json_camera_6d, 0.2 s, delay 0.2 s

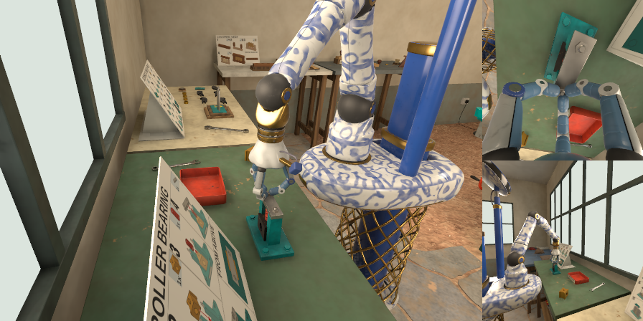R 62 83 721, -2 89 45, -100 0 -4, 8, tips 0 -14 132, 11 6 133, -9 6 132. Base. Camera 508, 2 -89 -46
{"arm": {"position": [0.062, 0.083, 0.721], "rotation": [0.039, 0.455, -0.889, -0.999, -0.002, -0.044], "gripper": 0.008, "thumb": [0.000, -0.014, 0.132], "index": [0.011, 0.006, 0.133], "middle": [-0.009, 0.006, 0.132]}, "base": [0.000, 0.000, 0.000]}

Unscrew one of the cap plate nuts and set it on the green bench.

{"arm": {"position": [0.063, 0.083, 0.721], "rotation": [0.825, 0.269, -0.497, -0.565, 0.361, -0.742], "gripper": 0.000, "thumb": [0.000, -0.010, 0.130], "index": [0.002, 0.002, 0.127], "middle": [-0.003, 0.002, 0.128]}, "base": [0.000, 0.000, 0.000]}
